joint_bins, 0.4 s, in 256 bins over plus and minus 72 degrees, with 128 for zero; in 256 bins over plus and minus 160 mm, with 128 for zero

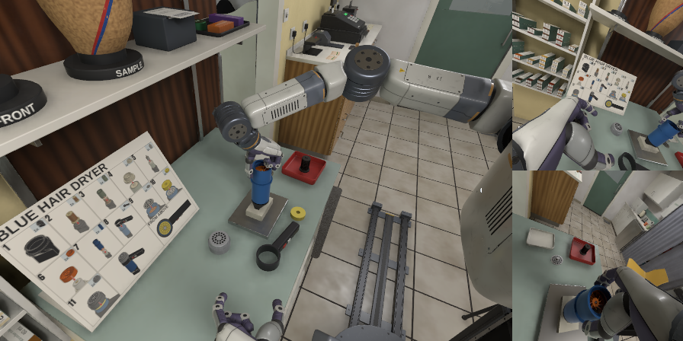R joints 97 0 -118 51 104 -109 165, 601 -96 189, 0 1 -100, -48 -88 -1, 65, tips 15 7 124, 24 87 126, 6 87 125, -10 40 66, -21 39 59. L joints -45 69 28 131 66 -19 72, 450 278 233, 30 -81 -50, -94 -35 0, 52, tips 15 -1 124, 15 -92 125, 6 -43 75, -10 -40 66, -22 -39 59. Torso joints 799. Base. Camera 364 458 688, 32 -70 -64, -90 -44 3

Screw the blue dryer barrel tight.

138 142 125 173 95 154 86 172 128 128 128 128 128 128 128 128 128 128 128 128 128 128 128 128 128 128 128 128 128 128 139 128 128 128 128 128 128 128 128 128 128 128 128 128 128 128 128 128 128 128
